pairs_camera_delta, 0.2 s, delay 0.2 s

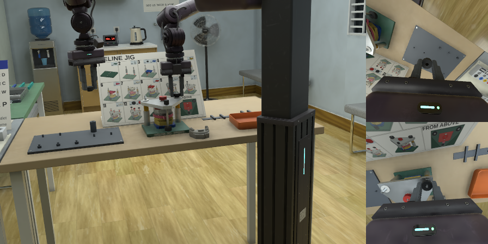R -23 -109 1532, 5 97 25, 98 -9 16, 26. L -314 -121 1360, 5 96 26, -79 19 -58, 25. Base. Camera 413, -5 -97 -26

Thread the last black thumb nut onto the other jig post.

R: position x=-1 y=+0 z=+3 rotation rx=+1.5 ry=+21.6 rz=+5.3 grip=-26 | L: position x=+0 y=+0 z=+0 rotation rx=+0.0 ry=+0.0 rz=+0.1 grip=-10 | base forward=+0 left=+0 turn_left=+0.0
